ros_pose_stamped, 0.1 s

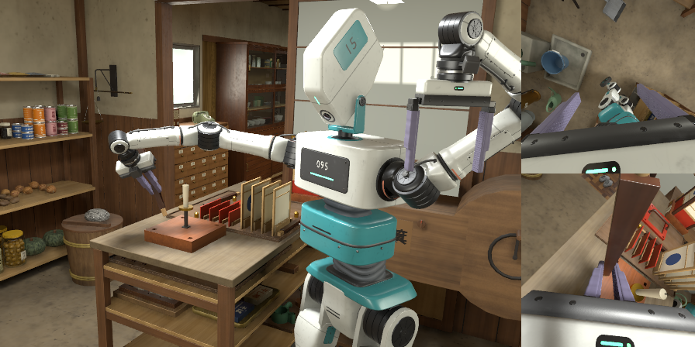R 409 -620 168, -57 -31 -76, -75 57 33, 19. L 179 400 431, 0 0 -100, 87 -50 0, 128. Base. Camera 970 945 604, -53 -82 -22, -84 54 3
right_pose: {position: {x: 0.4093, y: -0.6203, z: 0.1683}, orientation: {x: 0.462, y: -0.816, z: -0.007, w: 0.347}}
right_gripper: {position: 0.0191}
left_pose: {position: {x: 0.1788, y: 0.3997, z: 0.4313}, orientation: {x: 0.866, y: 0.500, z: -0.001, w: 0.001}}
left_gripper: {position: 0.1280}
base: {forward: 0.0000, left: 0.0000, turn_left: 0.000}

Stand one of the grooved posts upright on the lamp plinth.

right_pose: {position: {x: 0.4268, y: -0.5885, z: 0.1727}, orientation: {x: 0.365, y: -0.868, z: 0.031, w: 0.336}}
right_gripper: {position: 0.0000}
left_pose: {position: {x: 0.1790, y: 0.3998, z: 0.4311}, orientation: {x: 0.866, y: 0.499, z: -0.001, w: 0.002}}
